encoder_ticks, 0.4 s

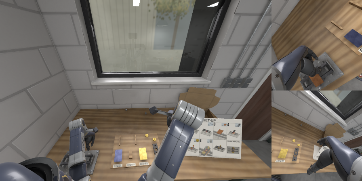R joints -70 65 51 108 -59 -98 -16, 466 -38 398, 0 0 -100, 100 0 0, 96, tips 15 -12 123, 21 106 124, 4 106 125, -13 107 122, -28 104 102. L joints 48 22 -4 84 7 -98 -28, 359 459 115, -45 -12 -88, -86 -21 47, 15, tips 15 -25 125, 16 -68 126, 6 -44 74, -10 -40 66, -21 -39 60. Torso joints 757. Base. Camera 119 31 803, 82 27 -51, 31 -95 0
1253,2787,2626,3280,1376,938,1860,96,15,-12,123,21,106,124,4,106,125,-13,107,122,-28,104,102,2590,2297,1999,3004,2123,935,1727,15,15,-25,125,16,-68,126,6,-44,74,-10,-40,66,-21,-39,60,757,0,0,2048

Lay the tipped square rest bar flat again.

1254,2787,2626,3281,1377,938,1859,96,15,-12,123,21,106,124,4,106,125,-13,107,122,-28,104,102,2619,2325,2021,2906,2098,987,1736,15,16,-25,125,15,-68,125,6,-43,75,-10,-40,66,-21,-40,59,757,0,0,2048
